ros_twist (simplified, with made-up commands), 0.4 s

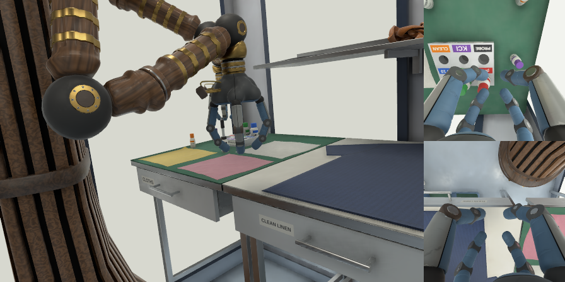R 379 -220 929, 0 0 -100, 41 91 0, 55, tips 0 -37 179, 37 0 179, 0 37 179, -37 0 179. L 614 500 932, 1 2 -100, -91 42 0, 40, tips 0 29 179, 30 0 179, 0 -30 179, -30 0 179. Base. Camera 70 -956 1083, 30 94 -17, 94 -32 -11

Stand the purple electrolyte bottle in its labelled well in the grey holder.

right_twist: {linear: {x: 0.000, y: 0.001, z: 0.000}, angular: {x: 0.00, y: 0.00, z: 0.00}}
right_gripper: {position: 0.054}
right_thumb: {thumb_x: 0.000, thumb_y: 0.000, thumb_z: 0.000}
right_index: {index_x: 0.000, index_y: 0.000, index_z: 0.000}
right_middle: {middle_x: 0.000, middle_y: 0.000, middle_z: 0.000}
right_ring: {ring_x: 0.000, ring_y: 0.000, ring_z: 0.000}
left_twist: {linear: {x: -0.076, y: 0.103, z: -0.027}, angular: {x: 0.07, y: 0.05, z: 0.01}}
left_gripper: {position: 0.039}
left_thumb: {thumb_x: 0.000, thumb_y: 0.000, thumb_z: 0.000}
left_index: {index_x: -0.003, index_y: 0.000, index_z: 0.000}
left_middle: {middle_x: 0.000, middle_y: 0.003, middle_z: -0.001}
left_ring: {ring_x: 0.004, ring_y: -0.001, ring_z: 0.001}
cmd_vel: {linear: {x: 0.000, y: 0.000}, angular: {z: 0.000}}
